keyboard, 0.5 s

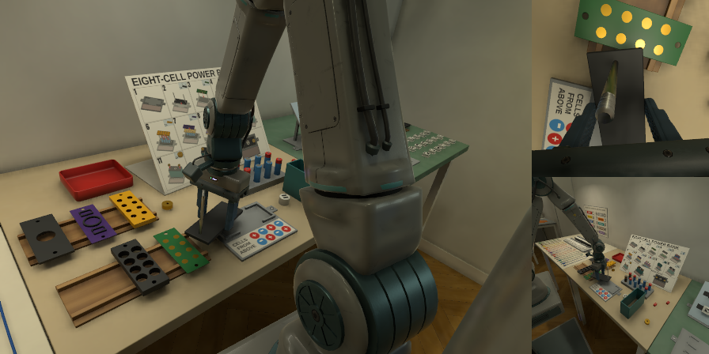R -56 431 585, -5 100 0, -90 -4 43, 57. Camera 1282, 6 48 88, 99 -12 0

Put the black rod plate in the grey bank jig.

> d46 f7 w47 e18 j1 x10
